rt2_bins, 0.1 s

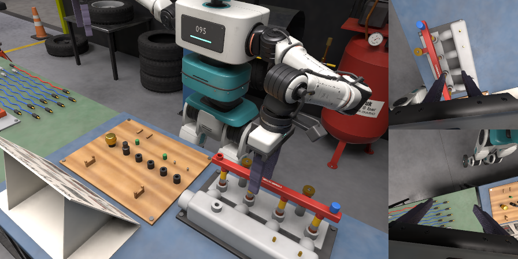R 349 -460 307, 0 0 -100, 26 97 0, 128. L 446 464 170, 0 0 -100, 100 2 0, 52. Base. Camera 897 636 651, -61 -53 -60, -67 74 4

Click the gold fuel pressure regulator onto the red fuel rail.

0 128 128 128 128 128 128 0 136 111 126 128 128 143 152 128 128 128
